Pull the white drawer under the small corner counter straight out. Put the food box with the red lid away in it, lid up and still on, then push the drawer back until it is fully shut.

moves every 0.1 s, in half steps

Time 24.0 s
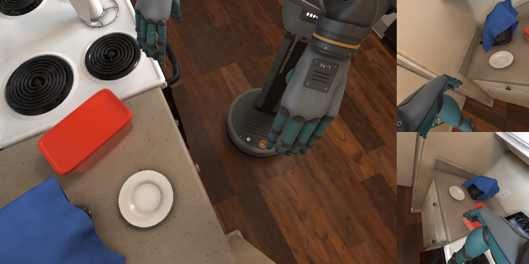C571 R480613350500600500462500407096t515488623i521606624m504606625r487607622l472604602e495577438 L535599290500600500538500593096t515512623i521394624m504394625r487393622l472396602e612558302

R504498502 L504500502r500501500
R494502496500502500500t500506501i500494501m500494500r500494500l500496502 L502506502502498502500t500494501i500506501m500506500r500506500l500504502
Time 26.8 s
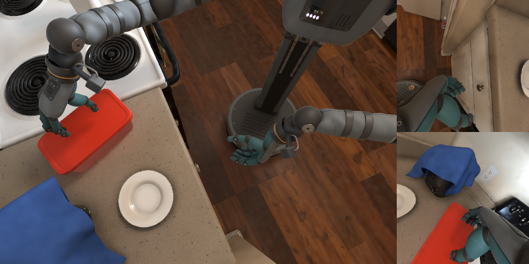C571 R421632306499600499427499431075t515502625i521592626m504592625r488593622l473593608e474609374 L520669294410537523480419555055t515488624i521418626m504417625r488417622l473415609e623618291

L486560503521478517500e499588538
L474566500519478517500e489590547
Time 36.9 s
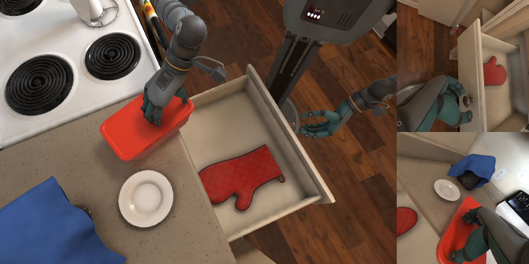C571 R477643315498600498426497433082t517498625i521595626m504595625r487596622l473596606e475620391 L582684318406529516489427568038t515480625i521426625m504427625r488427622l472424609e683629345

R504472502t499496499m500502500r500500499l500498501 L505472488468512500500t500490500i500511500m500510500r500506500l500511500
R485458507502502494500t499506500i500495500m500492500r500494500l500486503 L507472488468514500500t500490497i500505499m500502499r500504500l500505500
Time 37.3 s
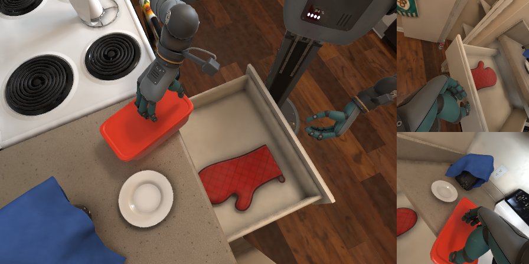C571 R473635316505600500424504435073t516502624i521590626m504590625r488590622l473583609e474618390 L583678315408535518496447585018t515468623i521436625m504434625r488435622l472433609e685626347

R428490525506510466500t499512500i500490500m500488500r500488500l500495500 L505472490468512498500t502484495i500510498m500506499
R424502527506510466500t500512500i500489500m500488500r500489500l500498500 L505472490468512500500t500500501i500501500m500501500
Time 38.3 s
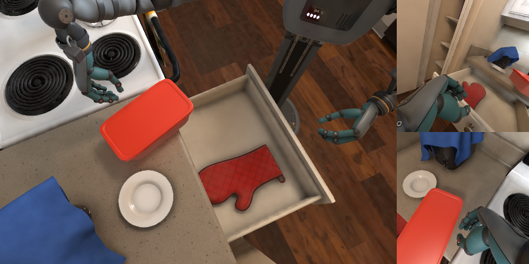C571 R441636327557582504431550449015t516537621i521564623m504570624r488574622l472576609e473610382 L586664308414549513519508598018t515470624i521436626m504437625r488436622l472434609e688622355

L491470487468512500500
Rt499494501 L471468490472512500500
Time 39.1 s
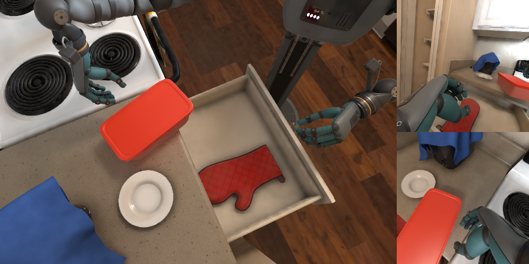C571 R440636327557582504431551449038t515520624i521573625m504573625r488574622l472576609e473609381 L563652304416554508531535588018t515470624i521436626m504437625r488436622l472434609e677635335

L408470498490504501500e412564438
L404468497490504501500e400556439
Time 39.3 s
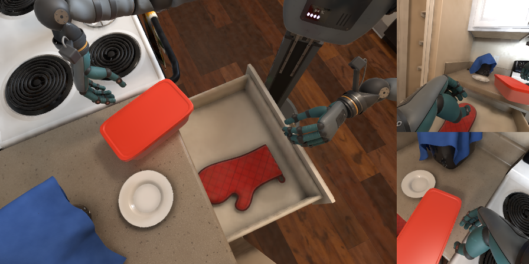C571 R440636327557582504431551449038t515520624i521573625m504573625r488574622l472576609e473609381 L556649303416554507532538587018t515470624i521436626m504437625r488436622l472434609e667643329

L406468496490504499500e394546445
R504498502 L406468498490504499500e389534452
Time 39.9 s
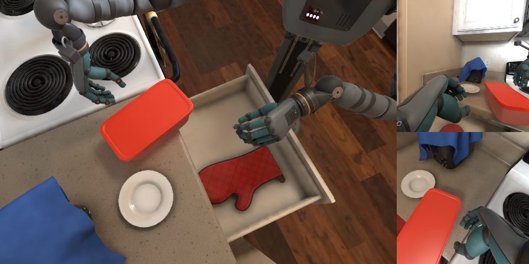C571 R440636327557582504431551449038t515520624i521573625m504573625r488574622l472576609e473609381 L520638302417556505537548579018t515470624i521436626m504437625r488436622l472434609e631651315

L404476491490504501500e402480473
L405482487490502501500e407470476
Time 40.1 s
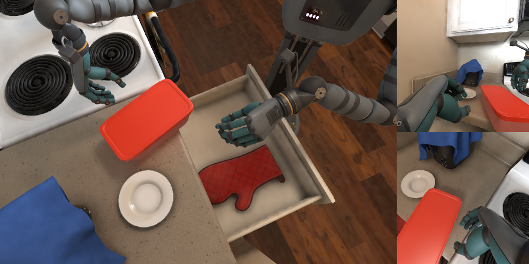C571 R440636327557582504431551449038t515520624i521573625m504573625r488574622l472576609e473609381 L511636301417556505539550577018t515470624i521436626m504437625r488436622l472434609e620649312

L405488483490502501500e411470488
L407498484490504501500e416474500
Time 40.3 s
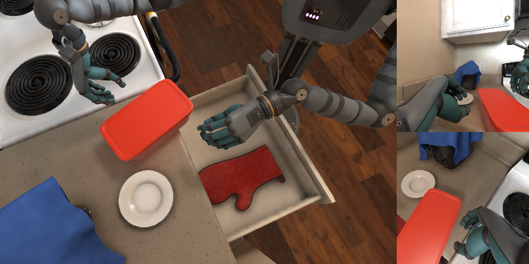C571 R440636327557582504431551449038t515520624i521573625m504573625r488574622l472576609e473609381 L500634300417556503540554574018t515470624i521436626m504437625r488436622l472434609e610645310

L413504482490504501500e423472505
L429508483492502501500e438466498
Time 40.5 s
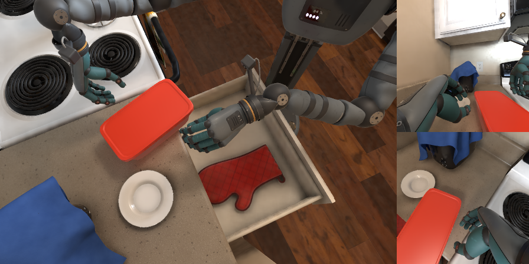C571 R440636327557582504431551449038t515520624i521573625m504573625r488574622l472576609e473609381 L489635298418557503542557571018t515470624i521436626m504437625r488436622l472434609e602642310

L447508486494500502500e450464493
L465506488496500502500e464472498
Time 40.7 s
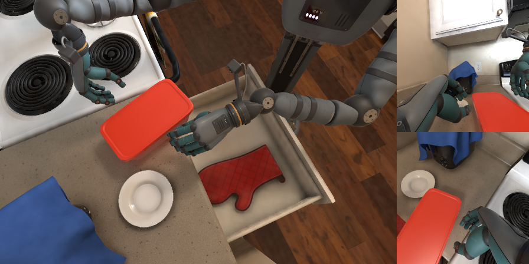C571 R440636327557582504431551449038t515520624i521573625m504573625r488574622l472576609e473609381 L480636296418557501542560568018t515470624i521436626m504437625r488436622l472434609e597638309

L479504491e474482502
L492504497500500500500
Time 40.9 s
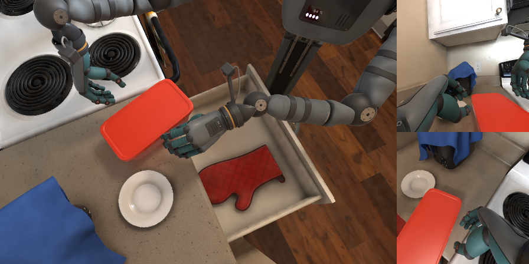C571 R440636327557582504431551449038t515520624i521573625m504573625r488574621l472576609e473609381 L477636295418557501542560568018t515470624i521436626m504437625r488436622l472434609e594636309

hold
L504498500
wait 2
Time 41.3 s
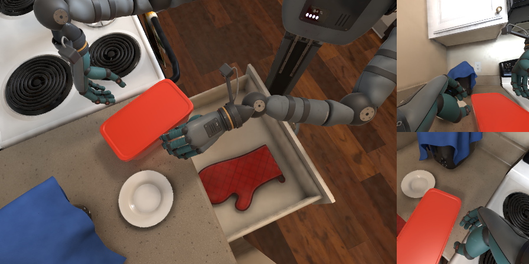C571 R440636327557582504431551449038t515520624i521573625m504573625r488574622l472576609e473609381 L477637295418557501542560568018t515470624i521436626m504437625r488436622l472434609e594636309

hold
L504498500
L504498498
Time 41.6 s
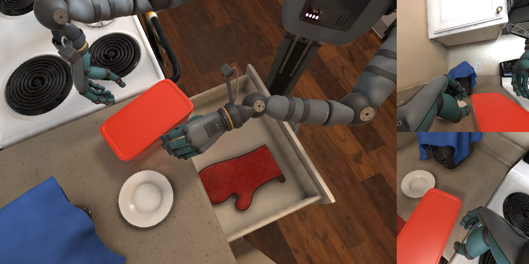C571 R440636327557582504431551449038t515520624i521573625m504573625r488574622l472576609e473609381 L477637295418557501542560568018t515470624i521436626m504437625r488436622l472434609e594636309

hold
hold
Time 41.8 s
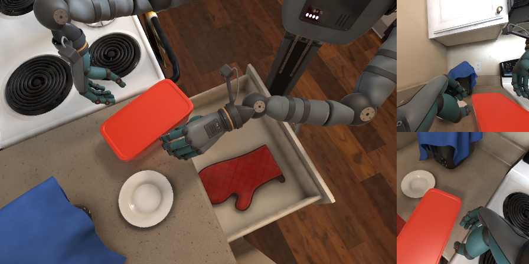C571 R440636327557582504431551449038t515520624i521573625m504573625r488574621l472576609e473609381 L477637294418557501542560568018t515470624i521436626m504437625r488436622l472434609e594636309

R506502502 L502502502
R506514502 L502514502e496500502
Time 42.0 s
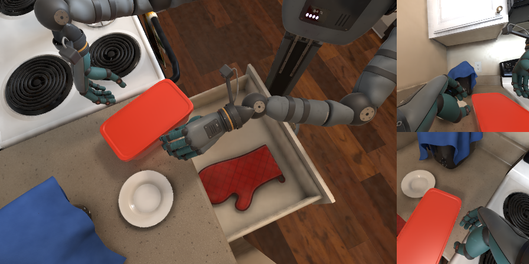C571 R440637327557582504431551449038t515520624i521573625m504573625r488574622l472576609e473609381 L477637295418557501542560568018t515470624i521436626m504437625r488436622l472434609e594636309

R506530502500502500500 L502530504500502500500e498500502
R508544503500504500500 L502546502e498502504
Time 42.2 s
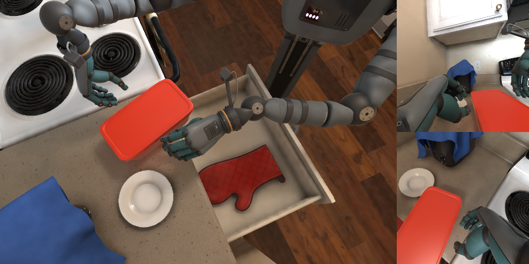C571 R440641327558582504430552450038t515520624i521573625m504573625r488574621l472576609e473611382 L477642295418557502543560567018t515470624i521436626m504437625r488436622l472434609e594636309

R510552501 L500554504500502500500e495506508
R512552499500502500500 L498554506500504500500e491510515
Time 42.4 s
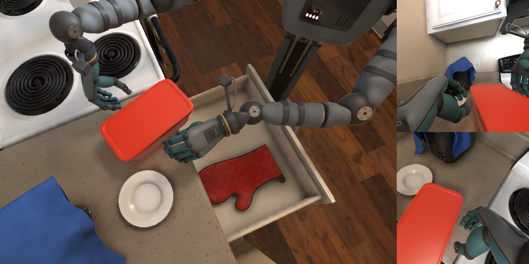C571 R441647327558582504430552451038t515520624i521573625m504573625r488574622l472576609e473614384 L476648295418557502544560567018t515470624i521436626m504437625r488436622l472434609e594637310

R514546495 L495548510e487510519
R517534489 L493536516e483506517
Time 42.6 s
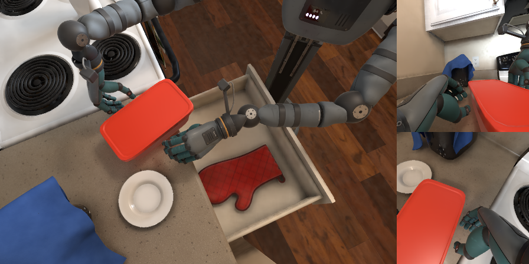C571 R442652326558582504430552451038t515520624i521573625m504573625r488574622l472576609e474616386 L475653296418557503544560567018t515470624i521436626m504437625r488436622l472434609e593638312

R519520485 L491522519e479500515
R517508487 L491508517e481494511
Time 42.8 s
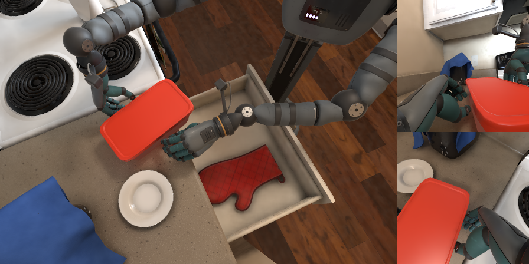C571 R444654324558582504430552451038t515520624i521573625m504573625r488574622l472576609e474618385 L474655298418557503544560567018t515470624i521436626m504437625r488436622l472434609e592639313

R515500489 L493500516e484492505
R515498489 L493496514e484490503
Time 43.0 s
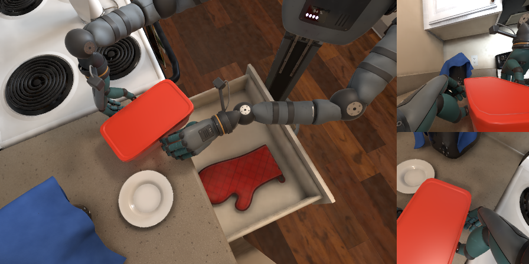C571 R445654323558582504430552451037t512521624i521573625m504573625r488574621l472576609e475618385 L473655299418557503544560567018t513469624i520436626m504437625r488436622l472434609e591638313

R513496489t503499501 L493494516e484488503
R513484491498500500500 L493482516e486480493
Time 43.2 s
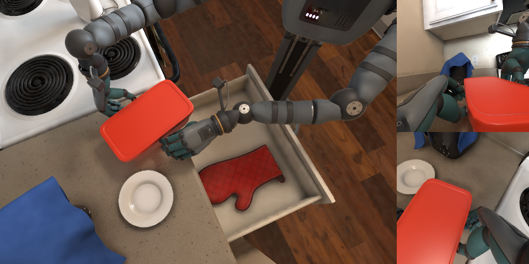C571 R445653323557582504429552452038t511521624i520574625m504573625r488574622l472576609e475618384 L473655299418558502543560567018t512469624i520436626m504437625r488436622l472434609e590637313

R513472493t506499501 L495468518t503501501e489476487
R512468495498500500500t507499501 L497464518t504501501
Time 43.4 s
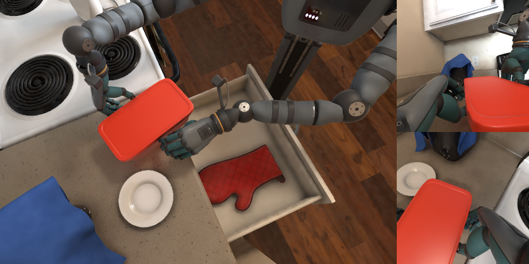C571 R445651322557582503429551452038t511521624i520574625m504573625r488574622l472576609e474617384 L473653298418557501543560567018t512469624i520436626m504437625r488436622l472434609e590635311

R512474495t508499500i502499500 L497468520t505501501i502501500
R510486495 Lt506501500i502501499
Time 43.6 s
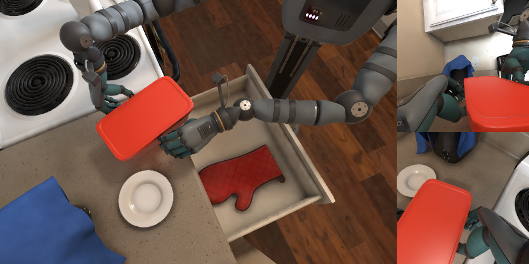C571 R445648322557582503429551452038t511521624i520573625m504573625r488574622l472576609e474616384 L473650298418557501543560568018t512469625i520437626m504437625r488436622l472434609e590633309

Rt509499500i502499500 L495488518
Rt510499501 Lt506501500i502501500
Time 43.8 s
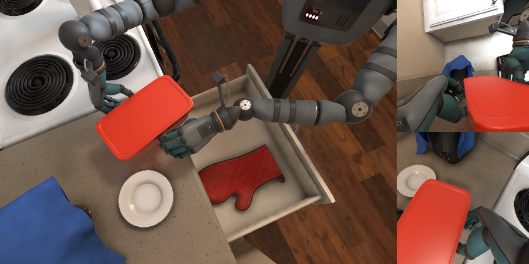C571 R445647322557582503429551452038t512520624i521573625m504573625r488574622l472576609e474616384 L473650298418558501543560568018t513470624i520437625m504437625r488436622l472434609e590633309

Li502500500
Rt510499501 L495492520t506501500
Rt510500500i502500500 L495492522500506502500i502500500
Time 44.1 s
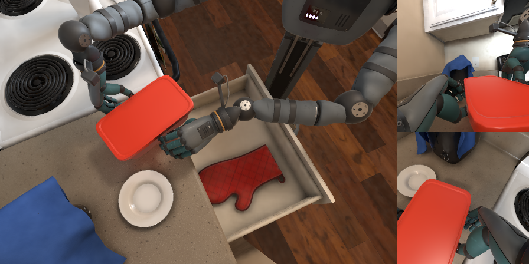C571 R445647323557582503429551452038t513520625i521573625m504573625r488574622l472576609e474616383 L473650298418558501543560568018t514470624i521437625m504437625r488436622l472434609e590633309

R522498496t511500500 L503490520502506500500t506501500
R538500497i502500501 L517488519504508496500
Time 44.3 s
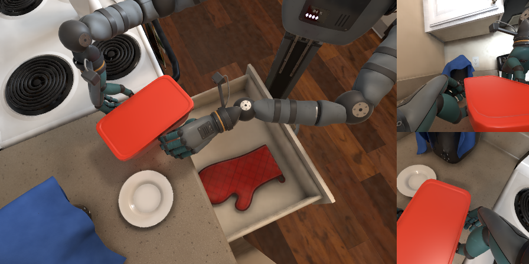C571 R445647323557582503429551452038t514520624i521573625m504573625r488574622l472576609e474616384 L474650298419558501544559568018t514470624i521437625m504437625r488436622l472434609e591633308

R556500498498504500500 L535488520509510491500t503497499i500499500m500501499
R576498499498506500500t510500500 L553486520513512487500t502493499i500501500m500502499
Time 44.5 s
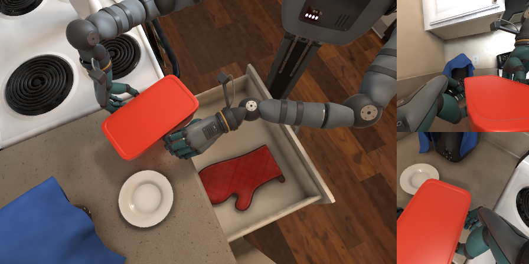C571 R448647323557582503429551452038t514520624i521573626m504573625r488574622l472576609e474618388 L476650298420560503546557568018t514470624i521437625m504437625r488436622l472434609e595630304

R590498500500506500500i501501500 L565486520515514483500t502489497i500504499m500503499e546444447
R596498503500506498500 L571488519515516481500t503488497i500506499m500503499e550434449
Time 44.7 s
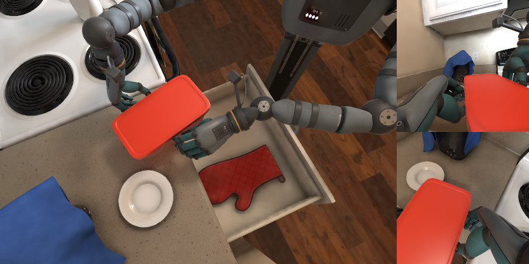C571 R456647324557582501427551454038t515520624i522572626m504573625r488574621l472576609e475619392 L484649298424564508551551570014t513466623i520436625m504438625r488436622l472434609e601625298

R600498503498508498500 L575490519515516479500t503492498e551428455
R598498503498508498500 L575490521518516477500t501499500i501504499
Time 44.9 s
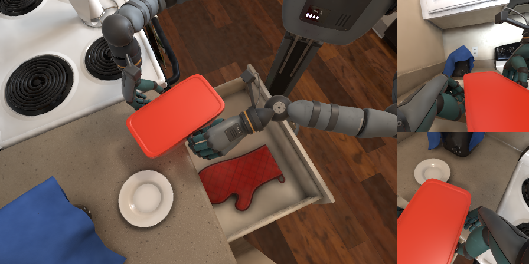C571 R466647324557582500426551456038t515520624i522573626m504573625r488574622l472576609e475620397 L492648298430570514557543570005t515459621i519438625m504440624r488436622l472434609e608618293

R598498503498508498500 L575488521518518477500t501503502m500499501
R598498503498508498500i500501500e503504510 L575488521516518477500t500506502i502501500m500498501
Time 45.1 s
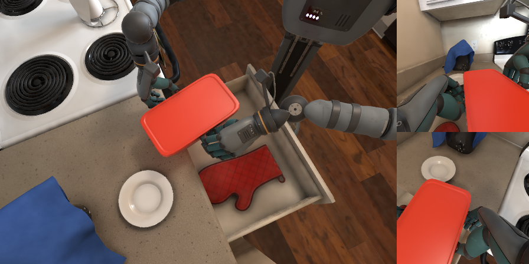C571 R478647325557582497424551459038t515520624i521573626m504573625r488574622l472576609e476621399 L504648298439576523564531571004t515458621i519439624m504440624r488436622l472434609e614609290

R598498505500508498500e497488508 L575488521516516477500t500506502
R598498505500508498500e496492498 L575490521516518477500t501506502
